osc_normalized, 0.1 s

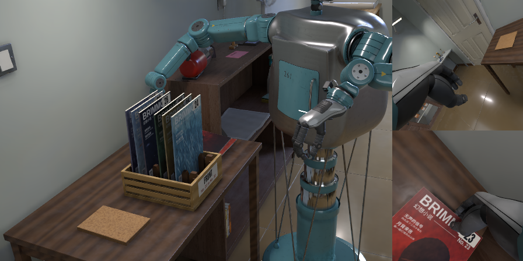R 426 -472 56, -34 49 -81, 45 -67 -59, 6, tips 15 37 123, 21 58 124, 4 58 124. L 437 382 313, 17 0 -99, -99 0 -17, 25, tips 15 -27 124, 22 -67 125, 4 -67 125. Base. Camera 1153 1123 842, -44 -80 -41, -86 51 -6

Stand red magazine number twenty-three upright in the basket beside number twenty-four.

[-0.017, 0.025, 0.116, 0.000, 0.000, 0.000, 1.00, 0.000, 0.000, 0.000, 0.000, 0.000, 0.000, 0.000, 0.000, 0.000, 0.000, 0.000, 0.000, 0.000, 0.000, 0.000, 0.49, 0.000, 0.000, 0.000, 0.000, 0.000, 0.000, 0.000, 0.000, 0.000, 0.000, 0.000, 0.000]
